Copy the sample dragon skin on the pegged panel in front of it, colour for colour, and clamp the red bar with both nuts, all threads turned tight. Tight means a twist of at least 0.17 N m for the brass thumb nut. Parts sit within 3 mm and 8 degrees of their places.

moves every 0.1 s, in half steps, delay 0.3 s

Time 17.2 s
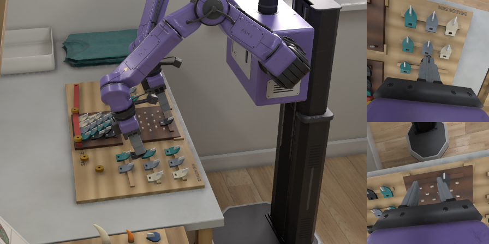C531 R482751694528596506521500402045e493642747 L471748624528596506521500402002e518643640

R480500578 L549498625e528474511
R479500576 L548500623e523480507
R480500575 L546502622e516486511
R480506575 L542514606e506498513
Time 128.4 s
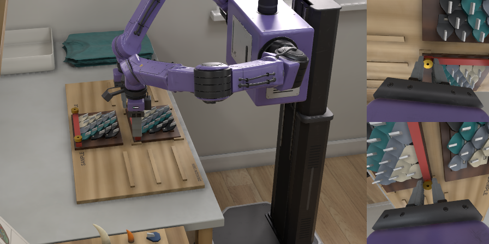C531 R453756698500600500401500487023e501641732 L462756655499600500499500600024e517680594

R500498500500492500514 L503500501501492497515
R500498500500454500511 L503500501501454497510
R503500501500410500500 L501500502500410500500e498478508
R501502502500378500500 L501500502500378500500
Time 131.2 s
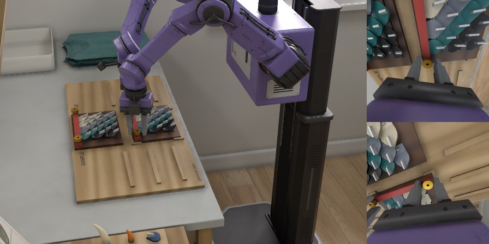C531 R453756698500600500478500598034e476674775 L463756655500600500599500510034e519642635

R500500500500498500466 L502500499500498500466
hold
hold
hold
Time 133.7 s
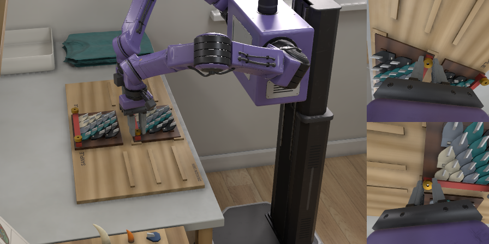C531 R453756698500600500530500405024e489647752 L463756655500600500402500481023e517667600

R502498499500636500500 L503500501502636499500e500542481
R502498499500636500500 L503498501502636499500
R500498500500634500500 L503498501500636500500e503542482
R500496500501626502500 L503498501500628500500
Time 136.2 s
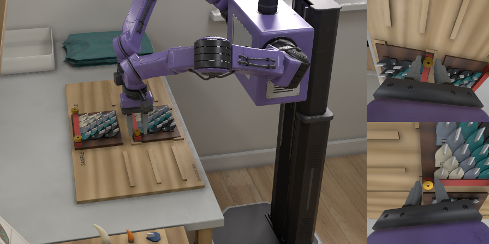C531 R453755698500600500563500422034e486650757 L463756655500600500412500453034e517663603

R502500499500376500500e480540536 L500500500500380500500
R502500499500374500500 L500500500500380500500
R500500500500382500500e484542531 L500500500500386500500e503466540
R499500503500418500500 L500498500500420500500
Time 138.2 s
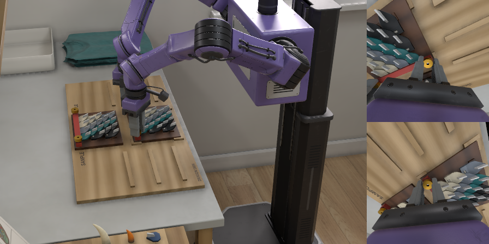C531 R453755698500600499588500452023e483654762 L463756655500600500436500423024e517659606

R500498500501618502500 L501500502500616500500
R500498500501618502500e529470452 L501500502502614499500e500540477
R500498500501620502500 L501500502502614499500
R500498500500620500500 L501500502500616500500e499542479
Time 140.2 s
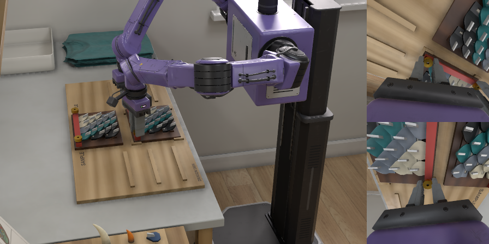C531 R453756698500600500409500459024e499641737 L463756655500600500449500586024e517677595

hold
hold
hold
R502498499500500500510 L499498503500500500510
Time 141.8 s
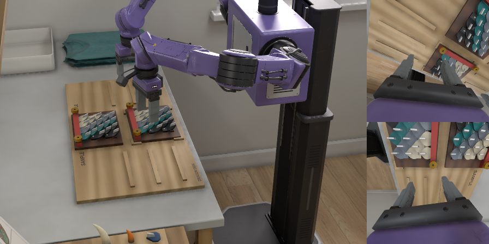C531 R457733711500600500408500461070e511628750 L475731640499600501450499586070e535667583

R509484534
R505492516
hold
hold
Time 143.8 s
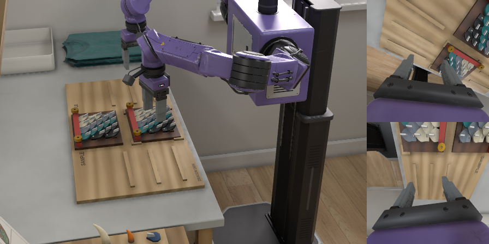C531 R460729721500600500408500461070e516625758 L477729637500600500449500586070e539666580

done
